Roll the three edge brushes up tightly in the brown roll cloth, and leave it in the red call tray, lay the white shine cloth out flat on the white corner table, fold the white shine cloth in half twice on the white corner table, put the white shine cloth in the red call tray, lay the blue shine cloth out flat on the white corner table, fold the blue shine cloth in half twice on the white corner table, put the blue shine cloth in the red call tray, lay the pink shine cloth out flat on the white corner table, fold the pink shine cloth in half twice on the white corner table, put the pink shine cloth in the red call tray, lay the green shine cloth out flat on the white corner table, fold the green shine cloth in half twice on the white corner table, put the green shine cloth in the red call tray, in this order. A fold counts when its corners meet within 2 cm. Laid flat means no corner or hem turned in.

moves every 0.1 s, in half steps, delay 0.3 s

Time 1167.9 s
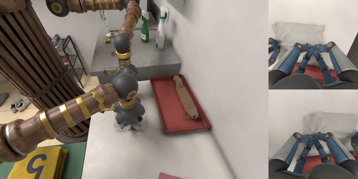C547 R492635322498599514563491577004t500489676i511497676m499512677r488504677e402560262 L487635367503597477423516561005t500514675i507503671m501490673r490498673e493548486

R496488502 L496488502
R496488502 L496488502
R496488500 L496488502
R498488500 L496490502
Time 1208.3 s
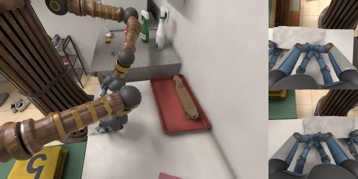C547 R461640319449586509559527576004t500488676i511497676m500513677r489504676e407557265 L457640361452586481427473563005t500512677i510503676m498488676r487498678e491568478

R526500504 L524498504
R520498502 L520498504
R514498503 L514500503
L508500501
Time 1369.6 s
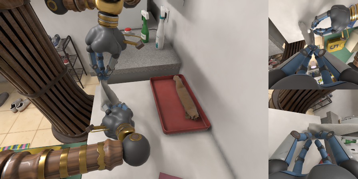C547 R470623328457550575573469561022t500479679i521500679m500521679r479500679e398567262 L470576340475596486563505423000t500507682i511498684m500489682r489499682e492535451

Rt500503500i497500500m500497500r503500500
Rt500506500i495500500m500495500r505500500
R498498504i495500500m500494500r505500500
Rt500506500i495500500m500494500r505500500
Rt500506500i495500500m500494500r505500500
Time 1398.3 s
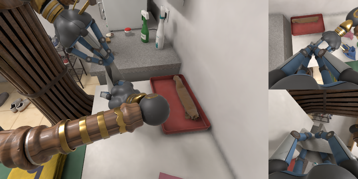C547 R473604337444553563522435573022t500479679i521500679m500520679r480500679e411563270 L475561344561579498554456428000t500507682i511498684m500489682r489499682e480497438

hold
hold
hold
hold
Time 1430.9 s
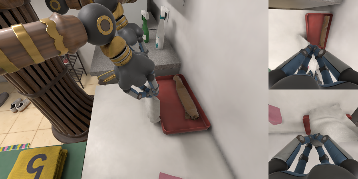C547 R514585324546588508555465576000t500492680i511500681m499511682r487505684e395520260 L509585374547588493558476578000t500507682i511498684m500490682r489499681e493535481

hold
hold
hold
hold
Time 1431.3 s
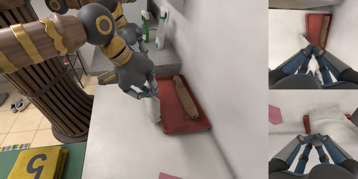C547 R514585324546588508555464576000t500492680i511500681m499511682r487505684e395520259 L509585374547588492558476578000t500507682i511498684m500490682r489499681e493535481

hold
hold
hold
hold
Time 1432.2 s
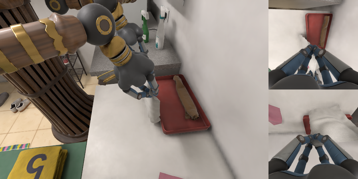C547 R514585324546588508555464576000t500492680i511500681m499511682r487505684e395520259 L509585374547588492558476578000t500507682i511498684m500490682r489499681e493534481

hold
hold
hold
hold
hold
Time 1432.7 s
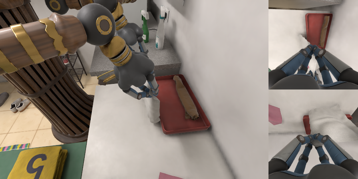C547 R514585324546588508555464576000t500492679i511500681m499511682r487505684e395520259 L509585374547588492558476578000t500507682i511498684m500490682r489499681e493534481

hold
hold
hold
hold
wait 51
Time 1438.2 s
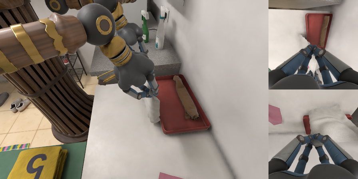C547 R514585324546588508555464576000t500492679i511500681m499511682r487505684e395520259 L509585374547588492558476578000t500507682i511498684m500490682r489499681e493534481

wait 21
Re508524499
Re512552497
Re512562497
Re512562499
Re512560501
Re512560503
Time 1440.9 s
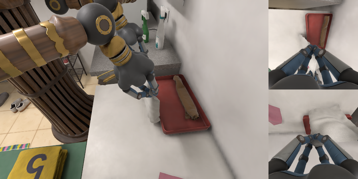C547 R514585324546588508555464576000t500492679i511500681m499511682r487505684e396528258 L509585374547588492558476578000t500507682i511498684m500490682r489499681e493535481

R498498504e515564507 Le500502498
Re515566509
Re515560511
Re513548511
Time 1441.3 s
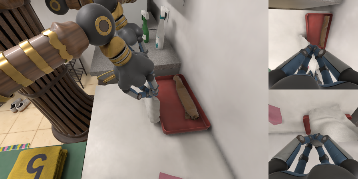C547 R514585324546588509555464576000t500492679i511500681m499511682r487505684e398541259 L509585374547588492558476578000t500507682i511498684m500490682r489499681e493535481

hold
hold
L498498502
hold
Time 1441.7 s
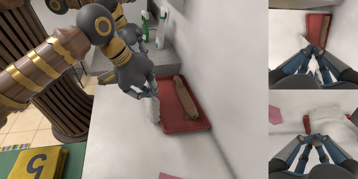C547 R514585324546588509555464576000t500492679i511500681m499511682r487505684e399551260 L509585374547588492558476578000t500507682i511498684m500490682r489499681e493534481

hold
hold
hold
hold
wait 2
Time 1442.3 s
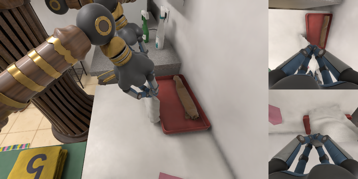C547 R514585324546588508555464576000t500492679i511500681m499511682r487505684e400551260 L509585374547588492558476578000t500507682i511498684m500490682r489499681e493534481

hold
hold
hold
hold
hold
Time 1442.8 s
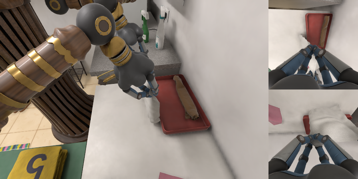C547 R514585324546588508555464576000t500492679i511500681m500511681r487505684e400551260 L509585374547588492558476578000t500507682i511498684m500490682r489499681e493534481

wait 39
Le502526496
Le503552492
Le501556490
Re504506502 Le501542490
hold
hold
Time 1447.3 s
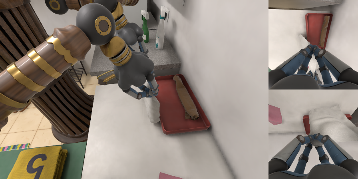C547 R514585324546588508555465576000t500492679i511500681m500511681r487505684e399550260 L509585374546588492558477578000t500507682i511498684m500490682r489499681e493542480

hold
hold
hold
hold
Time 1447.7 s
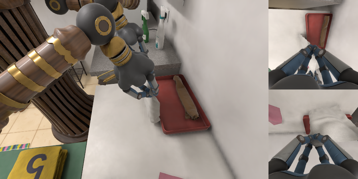C547 R514585324546588508555464576000t500492679i511500681m500511681r487505684e400551260 L509585374547588492558476578000t500507682i511498684m500490682r489499681e494544480

hold
hold
hold
R500496502 L500494502e500494500
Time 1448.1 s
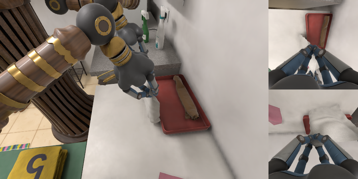C547 R514585324546588508555464576000t500492679i511500681m500511681r487505684e400551260 L509585374547588492558476578000t500507682i511498684m500490682r489499681e494544480

R504492502498500498500 L504488504500500498500e500478504
R506490504494502498500e508500503 L506484504e500466506
R508488503494502498500e515488509 L508482503500500498500e496462506
R510484503494502496500 L510478503e498464504
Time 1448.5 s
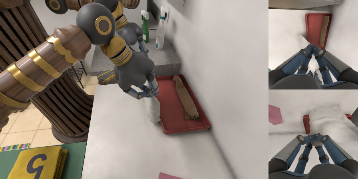C547 R515585324547588508554465576000t500492679i511500681m500511681r487505684e400550260 L509584374547588493557476578000t500507682i511498684m500490682r489499681e494541480

R510486503492502497500 L510478505500498498500e498468504
R510488503492502497500 L510480505e496466504
R512488503492502497500 L512480505500500496500e496468506
R514492503494502496500 L512484503e498484504
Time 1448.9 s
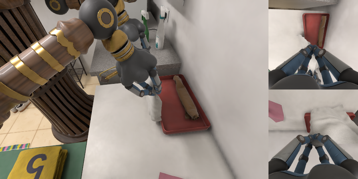C547 R517582324548588502555468577000t500492679i511500681m500511681r487505684e403547262 L512580374548587493557475579000t500507682i511498684m500490682r489499681e493533481

R514492505494502496500 L514488503500500498500e500494500
R514498505494502498500 L516496505500500498500e500502500
R516498505494502498500 L516498505e500502500
R520498504494500496500 L521498506500500496500e500502502
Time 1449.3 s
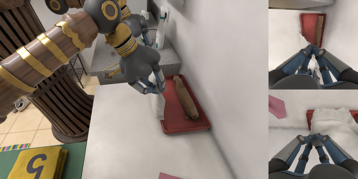C547 R521581324550587497555470578000t500492679i511500681m500511681r487505684e406544264 L515577375550586493556474579000t500507682i511498684m500490682r489499681e493528482

R522498504494500496500 L523498506e500502502
R525498506494502496500 L524500504e500504502
R527500506494502496500 L526498504500500496500
R529500506494502498500 L527498506
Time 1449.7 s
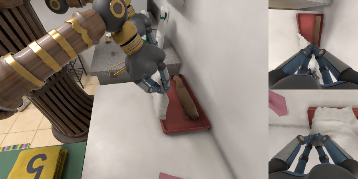C547 R525581325551586493555473579000t500492679i511500681m500511681r487505684e409542266 L520577376552585493556473579000t500507682i511498684m500490682r489499681e492528484

R527498506494502498500 L527498506
R525498506494502496500 L526498504500500498500
R522498504496502496500 L522498504
R518498505496500498500 L518496503500500496500
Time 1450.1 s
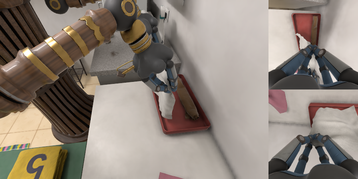C547 R532581325552585489556476579000t500492679i511500681m500511681r487505684e414541270 L527577376553585494555472579000t500507682i511498684m500490682r489499681e492528485

R516498503496500498500 L516496503
R512498503 L510498503
R506498502 L506498504
hold
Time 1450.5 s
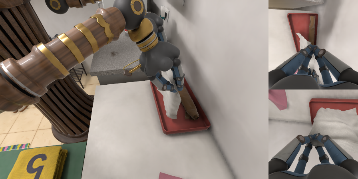C547 R537581326553584486557478579000t500492679i511500681m500511681r487505684e418540273 L532577377554584494555471578000t500507682i511498684m500490682r489499681e492528485

hold
hold
R498498502
R498498502
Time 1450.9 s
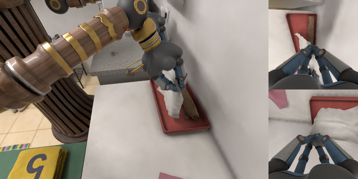C547 R538581326553583485557478579000t500492679i511500681m500511681r487505684e419540274 L533577377554584494555471578000t500507682i511498684m500490682r489499681e492528485

hold
hold
hold
hold
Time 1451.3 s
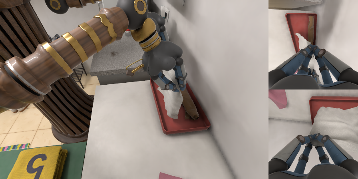C547 R538581326553583485557478579000t500492679i511500681m500511681r487505684e419540274 L533577377554584494555471578000t500507682i511498684m500490682r489499681e492528485

R496498500 L498498500
L498498498
R498498498
hold
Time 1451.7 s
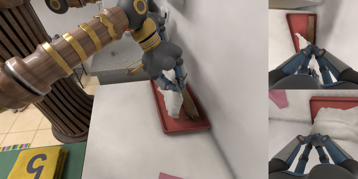C547 R538581326553583485557478579000t500492679i511500681m500511681r487505684e419540274 L533577377554584494555471578000t500507682i511498684m500490682r489499681e492528485

hold
hold
hold
hold
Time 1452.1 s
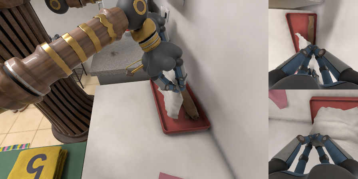C547 R538581326553583485557478579000t500492679i511500681m500511681r487505684e418540274 L533577377554584494555471578000t500507682i511498684m500490682r489499681e492528485

hold
hold
hold
hold
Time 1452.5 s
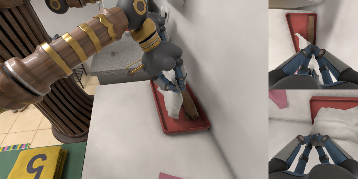C547 R538581326553583485557478579000t500492679i511500681m500511681r487505684e418540274 L533577377554584494555471578000t500507682i511498684m500490682r489499681e492528485

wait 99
R500500502498500498500 L500500502
R504502504 L502504504
R506504504 L506506504500498500500
R508504503 L508506503
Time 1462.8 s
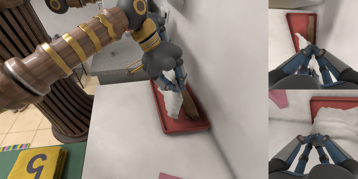C547 R538581326553583485557478579000t500492679i511500681m500511681r487505684e419540274 L533577377554584493555471578000t500507682i511498684m500490682r489499681e492528485

R506506504 L506506502502500500500
R502508504498502498500 L502508502
R500508502 L498508502
R498510502500500500500 L496510502
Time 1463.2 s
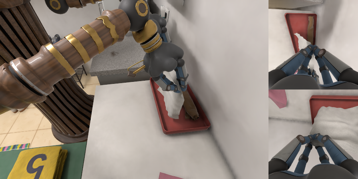C547 R540582326554583485556478580000t500492679i511500681m500511681r487505684e420541275 L535578377554584494554471579000t500507682i511498684m500490682r489499681e493529485

R496512502 L496512502
R496514500 L496514500
R496516500 L496516500
R494516500 L496516500
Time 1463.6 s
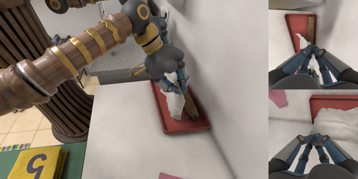C547 R540585326554583484557479579000t500492679i511500681m500511681r487505684e420542275 L535581377554584495554470579000t500507682i511498684m500490682r489499681e493531485

R494516500 L494516500
R494516500 L492516501
R490516501 L490516501
R486514499 L488516501
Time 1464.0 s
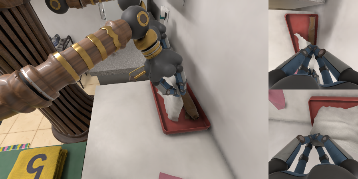C547 R540589326554583484557479579000t500492679i511500681m500511681r487505684e419545275 L535585377554584495554470579000t500507682i511498684m500490682r489499681e493533485

R482514499500500498500e491508493 L480516500
R478514498 L474514498
R472514498500500498500 L470514498500500498500e502506494
R470516498 L468516499e501504492
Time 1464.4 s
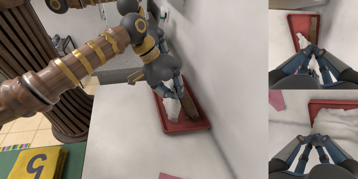C547 R538593326554583484557478579000t500492679i511500681m500511681r487505684e417547273 L533589377554584495554470579000t500507682i511498684m500490682r489499681e493536485

R472516498 L468518497500500498500
R472522500500500498500 L470520496
R476518498 L472518498
R476518498 L472520500502500498500
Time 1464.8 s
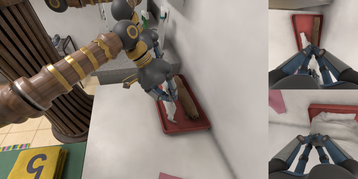C547 R532596325555582484557478579000t500492679i511500681m500511681r487505684e413549270 L526592377555583495554469579000t500507682i511498684m500490682r489499681e493537484

R476518500502500498500 L472520498
R476518498 L474520498500500498500
R476520498500500498500 L474520498500498498500
R476522500500498498500 L474522500500498498500
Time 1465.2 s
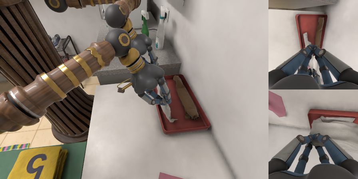C547 R527601325556581484556477579000t500492679i511500681m500511681r487505684e409553267 L520597376556583495554468578000t500507682i511498684m500490682r489499681e493540482

R476522500500500496500 L472524498500500498500
R474522500500500496500 L470526498502500496500e501510486
R474526498 L470526498e501510484
R472528498500500498500 L470528498500500496500e501516486
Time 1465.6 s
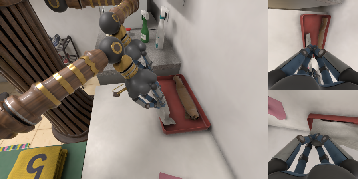C547 R522606324558580485555475580000t500492679i511500681m500511681r487505684e404557265 L515602375558582495552468579000t500507682i511498684m500490682r489499681e493543481

R470530500500500496500 L468534499
R470530498500500496500 L468532499502500496500
R468530499500498496500e473522488 L466532499
R468532499500500496500e471524488 L464534499502500498500
